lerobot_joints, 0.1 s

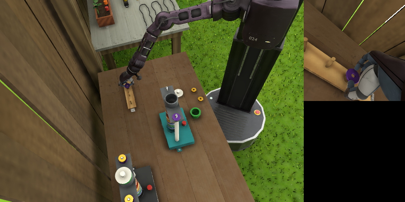R joints 64 72 -121 56 56 -18 88, 383 -634 37, 0 0 -100, 55 -84 0, 17, tips 14 18 91, 14 59 92, 5 37 56, -8 33 51, -18 33 46. Torso joints 697. Base. Camera 1005 -42 1099, -45 -32 -83, -43 90 -10
{"j1.pos": 64.0, "j2.pos": 72.2, "j3.pos": -120.7, "j4.pos": 55.9, "j5.pos": 55.8, "j6.pos": -18.1, "j7.pos": 87.8, "grip.pos": 21, "thumb_x.pos": 14.0, "thumb_y.pos": 18.0, "thumb_z.pos": 90.6, "index_x.pos": 14.3, "index_y.pos": 59.0, "index_z.pos": 92.1, "middle_x.pos": 5.2, "middle_y.pos": 36.7, "middle_z.pos": 56.5, "ring_x.pos": -8.0, "ring_y.pos": 33.4, "ring_z.pos": 50.9, "little_x.pos": -17.5, "little_y.pos": 32.9, "little_z.pos": 45.7, "t1.pos": 697.2, "forward.pos": 0.0, "left.pos": 0.0, "turn_left.pos": 0.0}

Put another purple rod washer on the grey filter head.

{"j1.pos": 71.0, "j2.pos": 79.2, "j3.pos": -117.7, "j4.pos": 69.1, "j5.pos": 49.3, "j6.pos": -26.8, "j7.pos": 86.6, "grip.pos": 3, "thumb_x.pos": 13.1, "thumb_y.pos": 20.4, "thumb_z.pos": 89.5, "index_x.pos": 15.1, "index_y.pos": 54.3, "index_z.pos": 90.3, "middle_x.pos": 5.2, "middle_y.pos": 36.7, "middle_z.pos": 54.5, "ring_x.pos": -8.0, "ring_y.pos": 34.4, "ring_z.pos": 48.9, "little_x.pos": -17.6, "little_y.pos": 33.9, "little_z.pos": 44.7, "t1.pos": 697.2, "forward.pos": 0.1, "left.pos": 0.1, "turn_left.pos": 0.0}
